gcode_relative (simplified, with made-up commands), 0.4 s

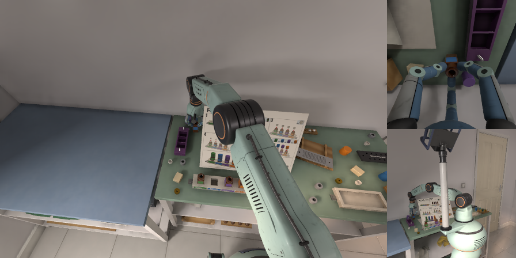R 632 270 866, 0 0 -100, 50 86 0, 25, tips 0 -19 147, 18 11 147, -18 10 146. Base. Camera 44 218 1562, 62 7 -78, 11 -99 0

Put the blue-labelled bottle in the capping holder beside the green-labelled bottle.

G91 G1 X0.0 Y0.0 Z17.2 A0.0 B0.0 C0.0 S8.7
